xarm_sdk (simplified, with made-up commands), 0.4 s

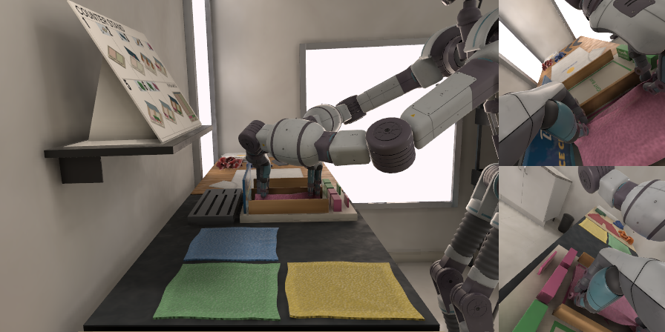R 588 -9 73, 0 1 -100, 0 100 1, 0, tips 21 41 154, 31 61 154, 6 63 155. L 775 -5 73, 1 0 -100, 0 100 0, 0, tips 22 -49 154, 29 -69 154, 6 -65 154. Base. Camera 724 1413 434, 7 -98 -18, -100 -6 -4
right.set_servo_cartesian([588.2, -9.0, 72.9, 179.3, 0.1, 179.8])
right.set_gripper_position(3)
right.move_thumb(21.1, 41.2, 154.5)
right.move_index(30.8, 61.1, 154.5)
right.move_middle(5.8, 62.8, 155.0)
left.set_servo_cartesian([775.1, -5.2, 73.1, -179.8, 0.5, 179.9])
left.set_gripper_position(0)
left.move_thumb(22.3, -48.6, 153.8)
left.move_index(29.3, -69.2, 154.2)
left.move_middle(6.3, -64.6, 154.4)
base.move(0.0, 0.0, 0.0)

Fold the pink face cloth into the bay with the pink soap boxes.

right.set_servo_cartesian([588.0, -8.8, 73.2, 179.3, 0.1, 179.8])
right.set_gripper_position(202)
right.move_thumb(21.4, 33.5, 152.8)
right.move_index(29.7, 83.6, 154.8)
right.move_middle(5.6, 82.7, 153.9)
left.set_servo_cartesian([775.2, -5.2, 73.1, -179.8, 0.5, 179.9])
left.set_gripper_position(200)
left.move_thumb(21.1, -33.4, 153.2)
left.move_index(29.5, -82.5, 154.8)
left.move_middle(6.1, -81.4, 154.5)
base.move(0.0, 0.2, 0.0)
